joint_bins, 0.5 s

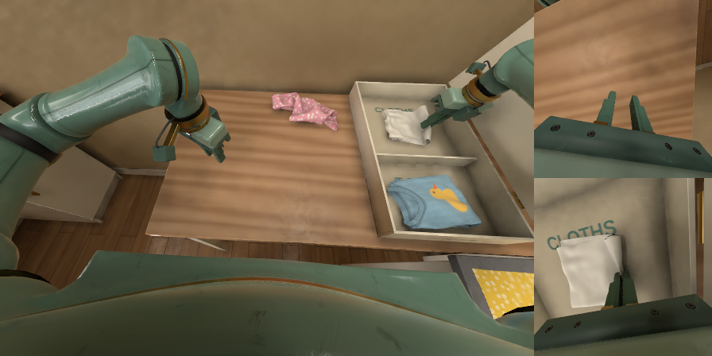R joints 76 55 -62 61 109 -96 -150, 598 -480 32, 15 10 -98, 1 -99 -10, 3. L joints 75 40 -64 129 125 -133 100, 405 144 99, 5 -5 -100, 50 86 -2, 26. Torso joints 247. Base. Head 3 64. Camera 168 3 460, 44 3 -90, 6 -100 0

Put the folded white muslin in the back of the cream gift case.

128 128 127 125 121 129 127 0 128 128 128 128 128 128 128 60 128 128 128 128 128 128
